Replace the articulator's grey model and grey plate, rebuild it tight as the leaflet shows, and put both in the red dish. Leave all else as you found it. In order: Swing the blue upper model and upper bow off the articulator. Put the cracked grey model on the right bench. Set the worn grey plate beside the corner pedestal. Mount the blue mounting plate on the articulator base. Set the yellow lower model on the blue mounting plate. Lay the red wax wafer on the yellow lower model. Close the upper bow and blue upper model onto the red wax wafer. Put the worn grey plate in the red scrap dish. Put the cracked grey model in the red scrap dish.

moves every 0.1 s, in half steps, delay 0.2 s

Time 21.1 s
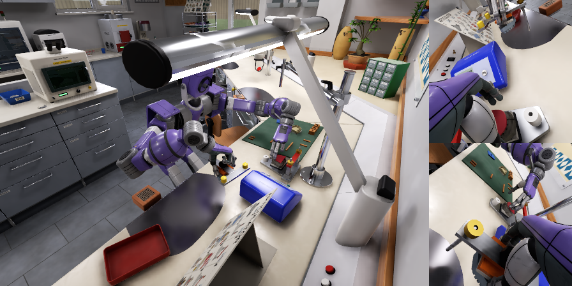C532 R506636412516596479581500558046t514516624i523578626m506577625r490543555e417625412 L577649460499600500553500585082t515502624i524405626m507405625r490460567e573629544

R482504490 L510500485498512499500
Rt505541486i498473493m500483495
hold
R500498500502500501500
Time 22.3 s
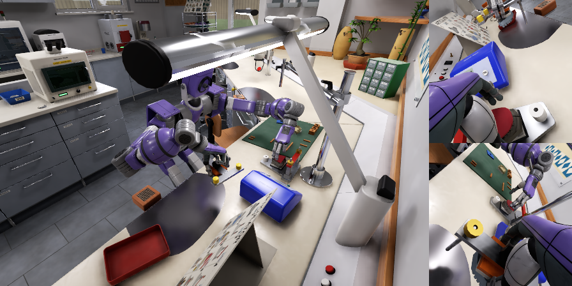C532 R505633412515597479582500558046t515516624i524578626m506577625r490543555e418624412 L578649464500600500543500590082t515502624i524405626m507405625r490460567e574629551

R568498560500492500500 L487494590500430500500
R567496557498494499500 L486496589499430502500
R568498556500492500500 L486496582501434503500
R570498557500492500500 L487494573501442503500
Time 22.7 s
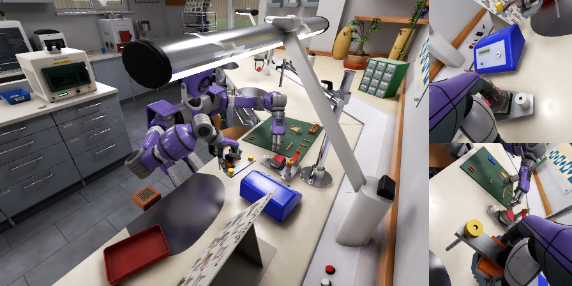C532 R519633424516597479578501562046t515516624i524578626m506577625r490543555e433624410 L576648482501600499495501600082t515502624i524405626m507405625r490460567e574629575

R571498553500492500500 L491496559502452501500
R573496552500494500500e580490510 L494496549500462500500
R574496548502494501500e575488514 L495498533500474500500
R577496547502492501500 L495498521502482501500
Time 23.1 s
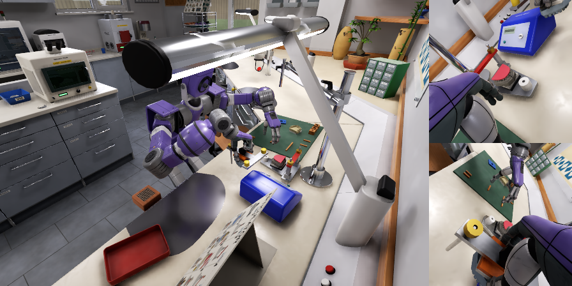C532 R534633435516597480575501566046t515516624i524578626m506577625r490543555e450623411 L574647495501600499460501592082t515502624i524405626m507405625r490460567e571627588

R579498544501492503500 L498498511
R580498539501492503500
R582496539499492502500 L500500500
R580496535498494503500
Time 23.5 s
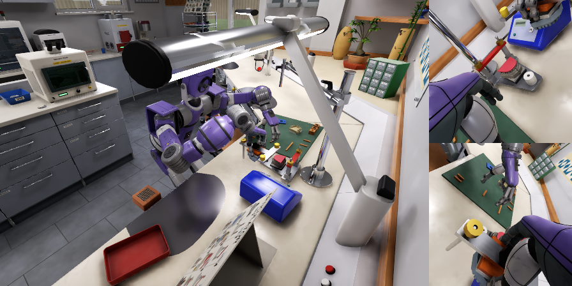C532 R551633444514597482571502570046t515516624i524578626m506577625r490543555e468621416 L574647498500600500453500588082t515502624i524405626m507405625r490460567e570627590

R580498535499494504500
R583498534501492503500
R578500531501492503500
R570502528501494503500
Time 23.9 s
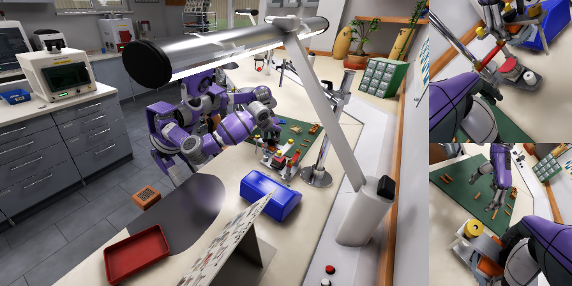C532 R568633451512598483567505574046t515516624i524578626m506577625r490543555e485617426 L574647498500600500453500588082t515502624i524405626m507405625r490460567e570627590

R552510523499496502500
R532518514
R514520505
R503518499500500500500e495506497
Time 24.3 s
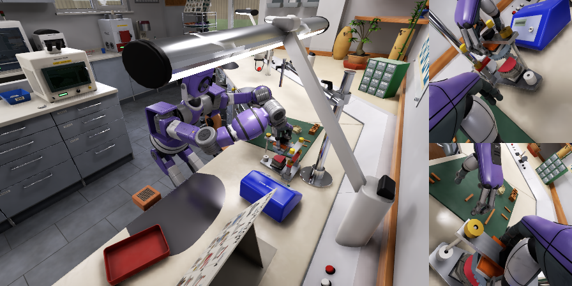C532 R580636456511598483565506576046t515516624i524578626m506577625r490543555e495615436 L574647498500600500453500588082t515502624i524405626m507405625r490460567e570627590

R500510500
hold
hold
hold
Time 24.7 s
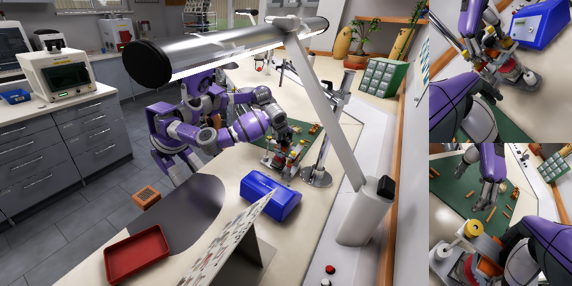C532 R581638456511598483565506576046t515516624i524578626m506577625r490543555e495616436 L574647498500600500453500588082t515502624i524405626m507405625r490460567e570627590

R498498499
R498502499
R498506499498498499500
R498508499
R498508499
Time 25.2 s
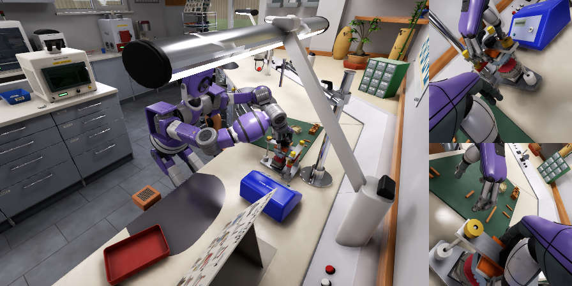C532 R580639455511598483564506576046t515516624i524578626m506577625r490543555e494617435 L574647498500600500453500588082t515502624i524405626m507405625r490460567e570627590

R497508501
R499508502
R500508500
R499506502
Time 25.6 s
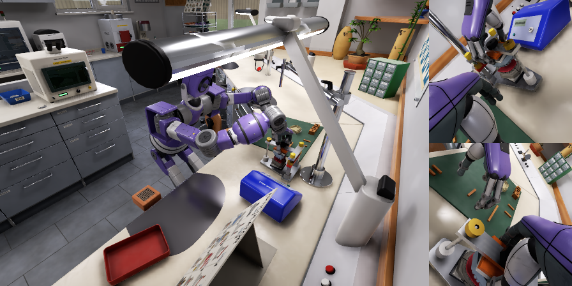C532 R580641455511598482564507577046t515516624i524578626m506577625r490543555e494618435 L574647498500600500453500588082t515502624i524405626m507405625r490460567e570627590

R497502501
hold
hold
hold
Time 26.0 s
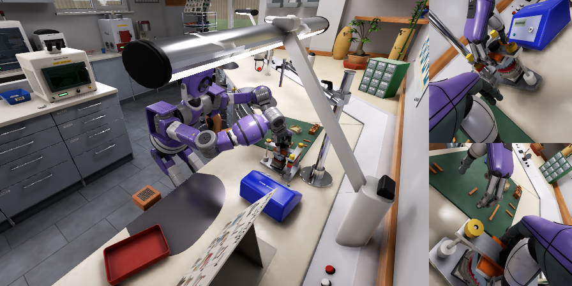C532 R580642455511598482564506577046t515516624i524578626m506577625r490543555e494619434 L574647498500600500453500588082t515502624i524405626m507405625r490460567e570627590

R500502500t502522496i498486498m500491498
Rt500501500i500499500m500499500
R500502500t500499500i500501500m500501500
Rt500499500i500502500m500502500
Rt500499500i500502500m500503501
Rt500499500i500503500m500503500
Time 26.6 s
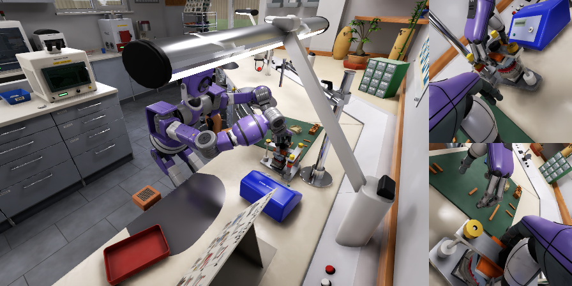C532 R580643455512598482564506577050t515513625i524580626m506577625r490543555e494619434 L574647498500600500453500588082t515502624i524405626m507405625r490460567e570627590

Rt500492499i500507499m500509500r500498504
Rt500488499i500511499m500516499r500499505
Rt500486499i500514499m500518499r500499505
Rt500491500i500509500m500509500r500499506
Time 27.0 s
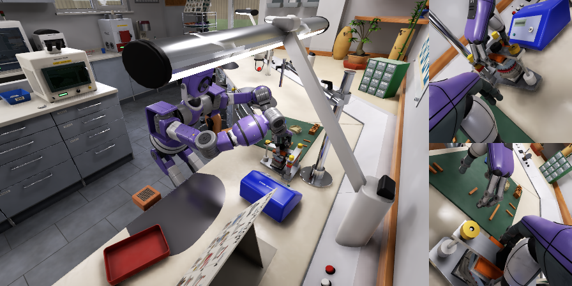C532 R580643455511598482564507577061t515509624i524585626m506585625r490542557e494619434 L574647498500600500453500588082t515502624i524405626m507405625r490460567e570627590

Rt500496500m500501500r500499505
Rr500499504
Rt500501500i500499500
R500502500r500500501
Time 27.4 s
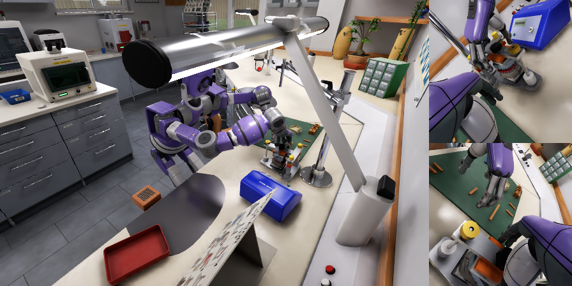C532 R580643455511598482564507577084t515498624i524596625m506597625r490541564e494619434 L574647498500600500453500588082t515502624i524405626m507405625r490460567e570627590

Rr500500501
R500502500
R500502500
hold
R500502500
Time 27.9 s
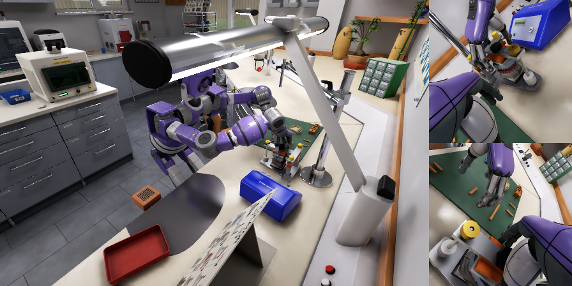C532 R580643455511598482564507577082t515498624i524595625m506596625r490540566e494619434 L574647498500600500453500588082t515502624i524405626m507405625r490460567e570627590

R500502500
hold
hold
hold
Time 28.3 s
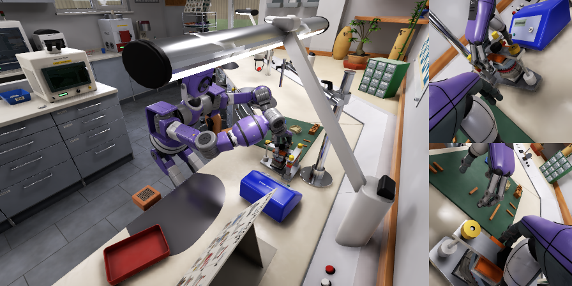C532 R580644455511598482564507577082t515498624i524595625m506596625r490540566e494620434 L574647498500600500453500588082t515502624i524405626m507405625r490460567e570627590

R499502497502498494500
R502506494502498487500
R501512491502498487500 L500500500
R501516496501498491500
R501518498501498496500
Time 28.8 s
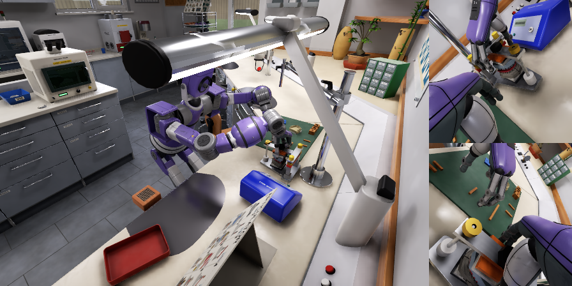C532 R580644455517597483563502577082t515498624i524595625m506596625r490540566e491623432 L574647498500600500453500588082t515502624i524405626m507405625r490460567e570627590

R501518498
hold
hold
hold
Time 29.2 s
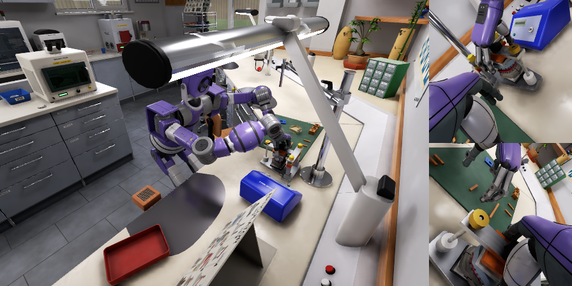C532 R581648454520597484563500578082t515498624i524595625m506596625r490540566e490625431 L574647498500600500453500588082t515502624i524405626m507405625r490460567e570627590

Rt500507500i500495500m500494500
hold
Rt500507500i500495500m500494500
Rt500506500i500495500m500495500
Rt500506500i500495500m500495500
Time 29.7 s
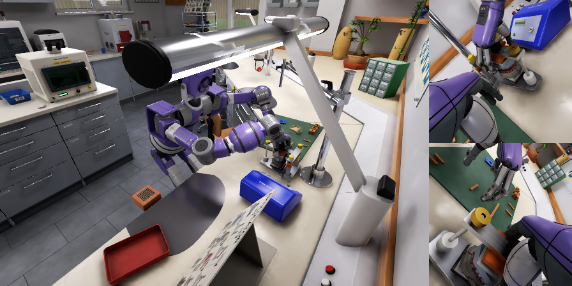C532 R581648454520597484563500578071t515504624i524591625m506591625r490540566e490625431 L574647498500600500453500588082t515502624i524405626m507405625r490460567e570627590

Rt500501500i500495500m500495500
Ri500495500m500500501
Ri500495500
Rt500504500i500499500m500499500
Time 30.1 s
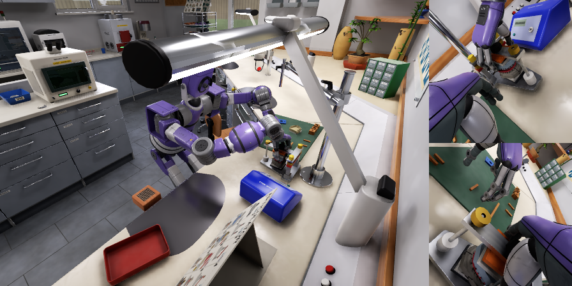C532 R581648454520597484563500578066t515506624i524584625m506589626r490540566e490625431 L574647498500600500453500588082t515502624i524405626m507405625r490460567e570627590

Rt500509500i499498500m500495499r500500499
Rt500514500i499495500m500493499r500500497
Rt500515500i499494500
R500502500t500515500i500493500m500493500r500500497
R502502501500498500500r500500497
Rm500492499
R502502504r500500497
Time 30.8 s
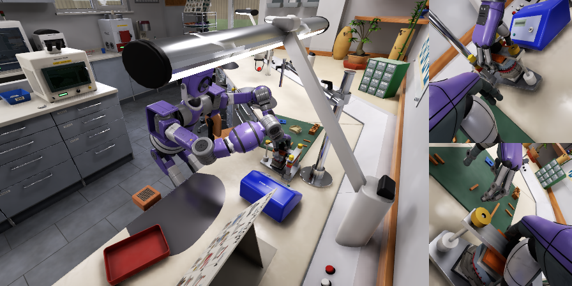C532 R581648454520597483563500578063t515508624i524584626m506588625r490541563e490625431 L574647498500600500453500588082t515502624i524405626m507405625r490460567e570627590

hold
R502502504502498501500m500494499r500501497
hold
R502502501500498500500
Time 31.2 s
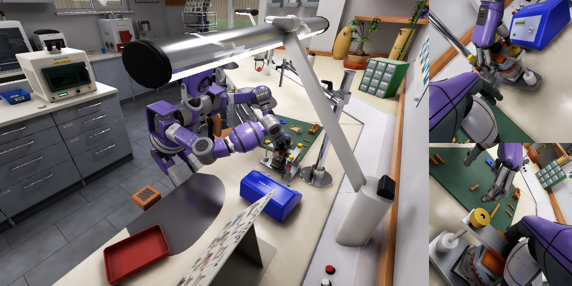C532 R581648455520597484562500578063t514507625i524583626m506587625r490541559e491625431 L574647498500600500453500588082t515502624i524405626m507405625r490460567e570627590

Rt503515499r500501498
hold
hold
Rt503525497i499489499m500489499
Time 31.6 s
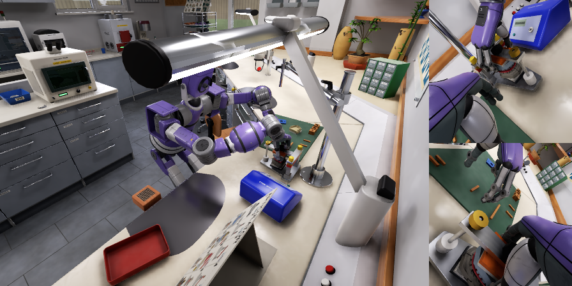C532 R581648455521597484561500579063t515508624i524583626m506587625r490542556e491625432 L574647498500600500453500588082t515502624i524405626m507405625r490460567e570627590

Rt504537493i498483498m500482497
R500500500t504540491i498481497m500481496
R500498500t504540491i498481497m500480496r500501500
R500494500
R500490500
R500490500i498480497
hold
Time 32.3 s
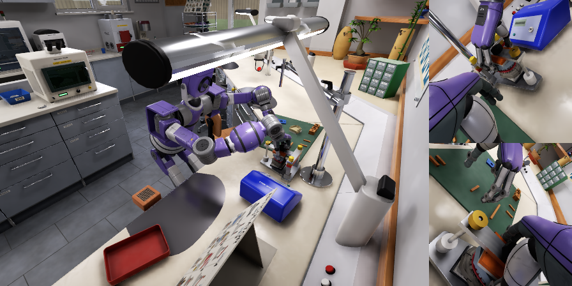C532 R581647455520597484561500579061t515509625i524583625m506587625r490543556e491625432 L574647498500600500453500588082t515502624i524405626m507405625r490460567e570627590

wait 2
R500492500502500504500
R501488498503500507500
R503486499
R500486500
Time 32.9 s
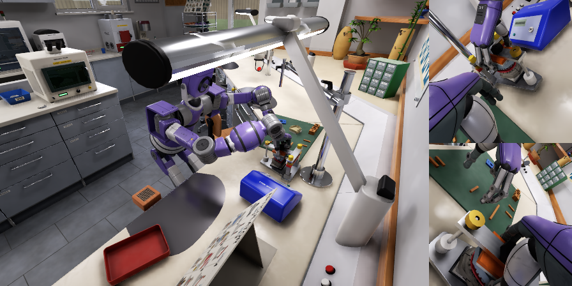C532 R581646455519597485561501579060t516509625i525583625m506587625r490543556e492623433 L574647498500600500453500588082t515502624i524405626m507405625r490460567e570627590

R500484500
R500482500
R499484502
R499486502
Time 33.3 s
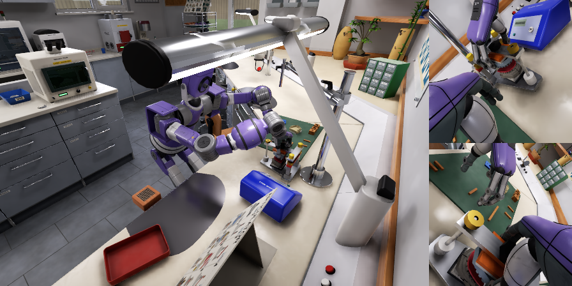C532 R581644455518597485561501579060t516509625i525583625m506587625r490543556e493622433 L574647498500600500453500588082t515502624i524405626m507405625r490460567e570627590

R500488500
R500488500
hold
hold
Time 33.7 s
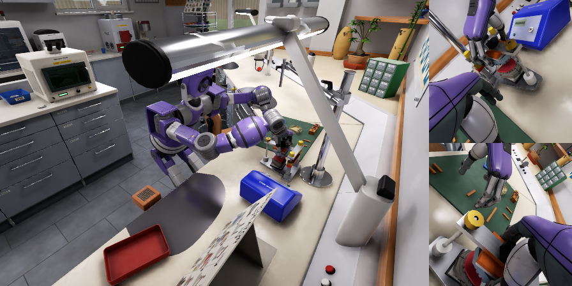C532 R581641455518597485561501579059t517510625i525583625m506586625r490543556e493620434 L574647498500600500453500588082t515502624i524405626m507405625r490460567e570627590

hold
R500484500
R496472499
R480470491500502500500
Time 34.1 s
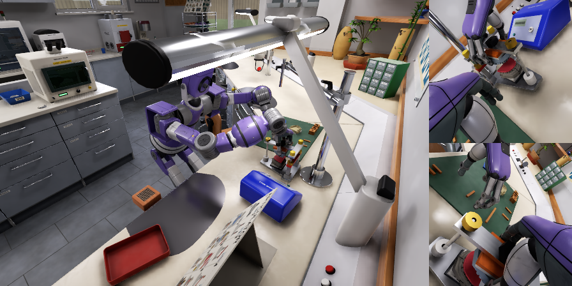C532 R581640455517597485561501579059t517510625i525583625m506586625r490543556e493620434 L574647498500600500453500588082t515502624i524405626m507405625r490460567e570627590

R460480478500506500500e467494466
R436490462500508500500t501538491i497480497e442506446
R420496454502510501500e429514440
R410498447502512501500e418518440
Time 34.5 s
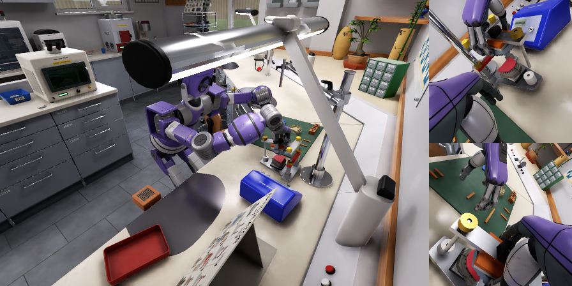C532 R574636451517597484564501577059t516510625i525582625m506586625r490543556e487619428 L574647498500600500453500588082t515502624i524405626m507405625r490460567e570627590

R410498447502512501500e413516446 L498500499
R410498447502510501500 L497500491500508500500
R410498447502510504500 L496502478500518500500
R409498446504512505500 L492502458500532500500
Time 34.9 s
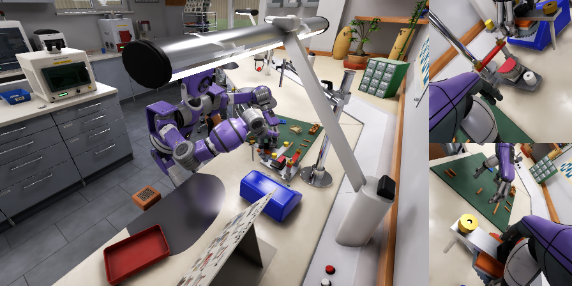C532 R555636440517597483570500572059t515510624i525582625m506586625r490543556e469623417 L573647498500600500455500589082t515502624i524405626m507405625r490460567e571627589

R409498446504512505500 L489504442500544500500
R409498446506512506500 L488504424500556500500e518508430
R410496444507512507500 L492504412500566500500
R412496445507512507500e411498488 L502504407498570499500
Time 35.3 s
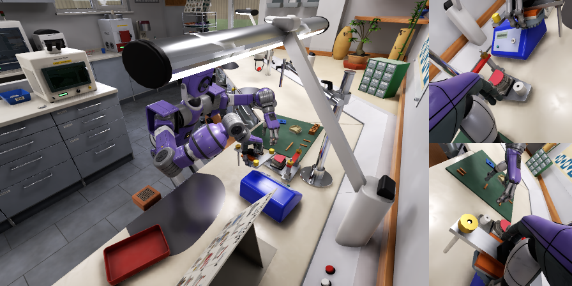C532 R536636429513598485576501565059t515510624i525582625m506586625r490543556e451625411 L571648486500600500483500599082t515502624i524405626m507405625r490460567e573629579

R413498446507510507500e415496493 L513506412498570499500
R413498446509510508500e419496498 L525504423498564499500
R413498446510512509500 L530504431500558500500
R421498452509510508500 L529504442500548500500
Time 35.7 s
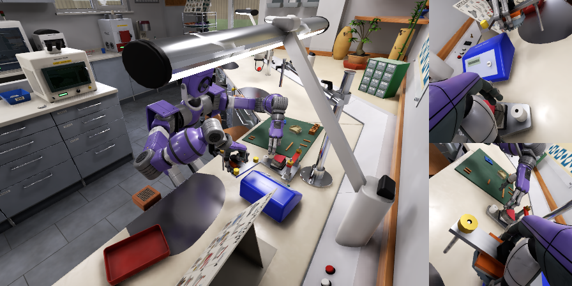C532 R517636418507599489581501559059t515510624i525582625m506586625r490543556e433625410 L573649468500600500533500594082t515502624i524405626m507405625r490460567e575630557

R431498459508508506500 L524504454498540499500
R451500472507506504500 L518502469498526499500
R469502482i496480497m501481497 L512500479499516497500
R486500493501502503500 L507500490499508497500
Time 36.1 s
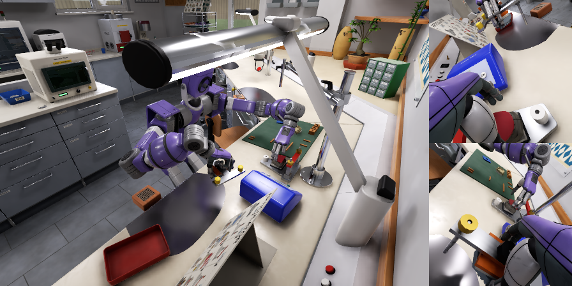C532 R503637410503600495584500554059t515510624i525582625m506586625r490543556e421624411 L578649458499600500559500581082t515502624i524405626m507405625r490460567e572627540

hold
hold
hold
hold
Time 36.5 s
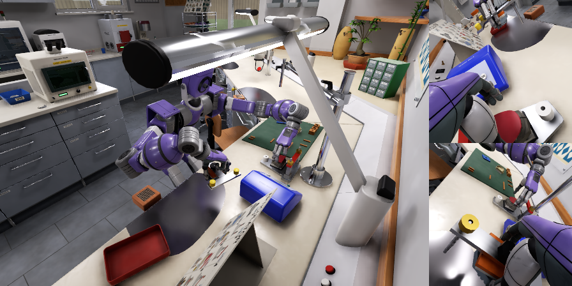C532 R501637409502600495585501553059t515510624i524582625m506586625r490543556e420624411 L579649456500600500562500579082t515502624i524405626m507405625r490460567e571626537

L499512502t500496500i500502500m500503500
L499524502t500494500i500504500m500505500
L500532500t500494500i500504500m500505500
L500534500t500495500i500504500m500505500
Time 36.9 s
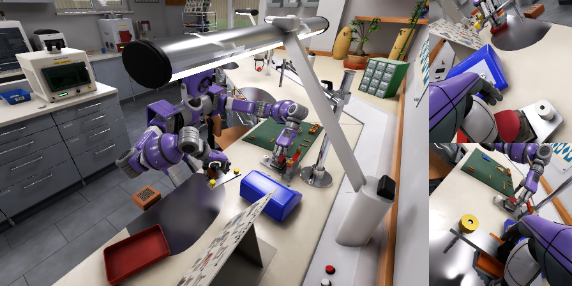C532 R501637409502600495585501553059t515510624i524582625m506586625r490543556e420624411 L579652457500600500561500579077t515499624i524407626m506407625r490460567e571628538

L500532500t500499500i500500499m500501500
L500524500t500491500i500503500m500504500r500500499
L500514500t500499500m500501500
Lm500501500
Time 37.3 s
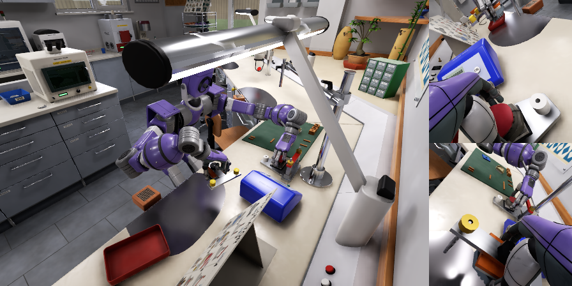C532 R501637409502600495585501553059t515510624i524582625m506586625r490543556e420624411 L579658456500600500561500579065t515492624i524411625m506412625r490460566e571631539

hold
hold
Lt500497500i500502500m500503500
Lt500494500i500505500m500505500
Rt504538491m501481497 Lm500505500
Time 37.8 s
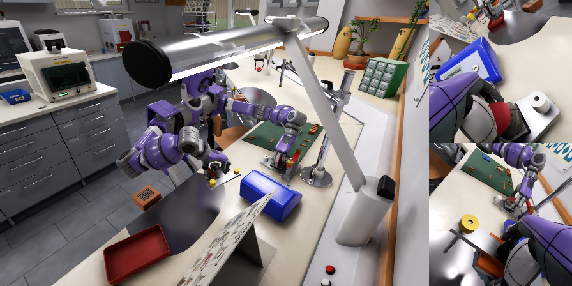C532 R501637409502600495585501553059t515510624i524582625m506586625r490543556e420624411 L579659456500600500561500579066t515493624i524413625m506413625r490460566e571632539

Lt500495500i500505500m500499500
Lt500501500i500505500m500499500
Lt500501500i500505500
Lt500499500i500500499
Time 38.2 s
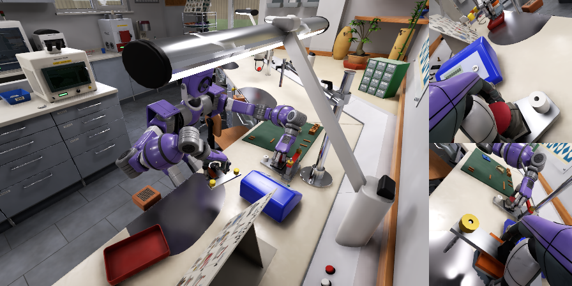C532 R501637409502600495585501553059t515510624i524583625m506586625r490543556e420624411 L579659456500600500561500579059t515489624i524419625m507413625r490460566e571632539

Lt501488499i500504499m500506499r500500499
Lt501477497i499510499m500511498r500500497
L499498502t502470494i499515498m499515497
L500484500t501472495r500500497
L500470500t502471494i499516498m499516497r500500497
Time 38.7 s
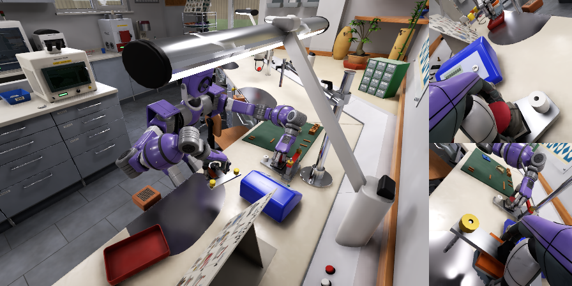C532 R501637409502600495585501553059t515510624i524583625m506586625r490543556e420624411 L579659456500600500561500579054t515487624i524421625m507415625r490460563e571632539

L494458501500496500500
L484460502500492500500t502470494r500500497e506478506
L463470501500478500500
L440486503500464500500r500499497
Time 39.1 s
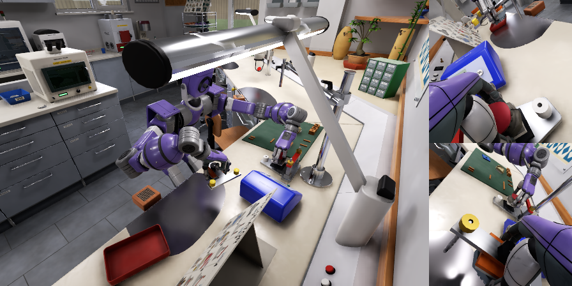C532 R501637409502600495585501553059t515510624i524583625m506586625r490543556e420624411 L578652456500600500559500581054t515487624i524422625m506416625r490460560e572628539

L415498505502448501500
L397500503500436500500
L384500494500430500500r500499499
L380500484499428502500
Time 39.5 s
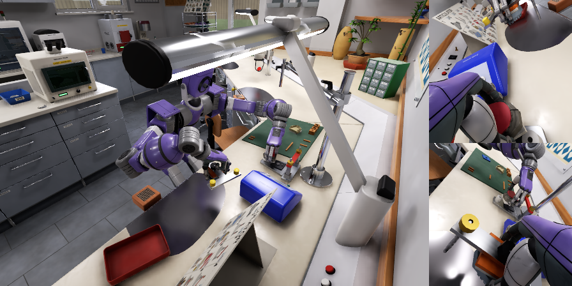C532 R501637409502600495585501553059t515510624i524583625m506586625r490543556e420624411 L562650457501600501528499596054t515487624i524422625m506416625r490459557e574630548

L385498471499428502500
L388498463499428502500r500499499
L398498458499432502500e463470391
L410504458499440502500e453470391
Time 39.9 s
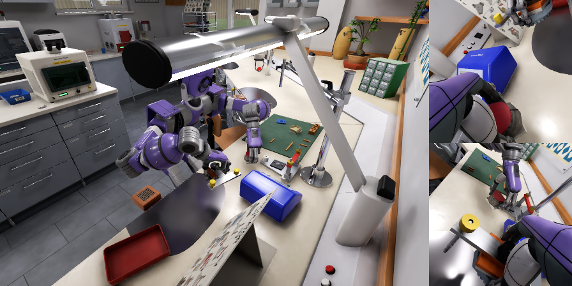C532 R501637409502600495585501553059t515510624i524583625m506586625r490543556e420624411 L535650452500600500472500596054t515487624i524422625m506416625r490457556e571627537

L431520466500454500500e458470416
L455540477500468500500e466484443
L478548490500484500500e483506474
L494546498e496520495
